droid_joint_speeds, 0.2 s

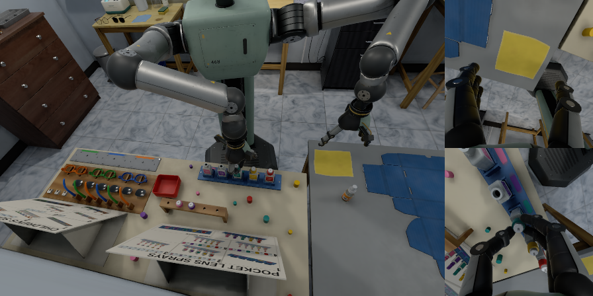R joints 107 9 -111 99 -69 14 37, 483 6 856, 0 0 -100, -80 60 1, 11, tips 0 -15 145, 23 11 147, 0 14 147, -23 79 145. L joints 138 68 -141 121 -77 11 -131, 418 393 890, -1 0 -100, 4 -100 0, 126, tips 0 76 145, 23 -74 147, 0 -74 147, -23 -74 147. Torso joints 649. Base. Camera 916 24 1557, -60 -9 -79, 1 99 -12

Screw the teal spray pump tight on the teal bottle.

[-0.01, -0.02, -0.01, -0.04, -0.03, -0.02, 2.15, 1.00, 0.000, 0.000, 0.000, 0.000, 0.000, 0.000, 0.000, 0.000, 0.000, 0.000, 0.000, 0.000, 0.00, 0.01, -0.01, 0.00, 0.01, -0.01, -0.01, 0.00, 0.000, 0.000, 0.000, 0.000, 0.000, 0.000, 0.000, 0.000, 0.000, 0.000, 0.000, 0.000, 0.004, 0.000, 0.000, 0.00]
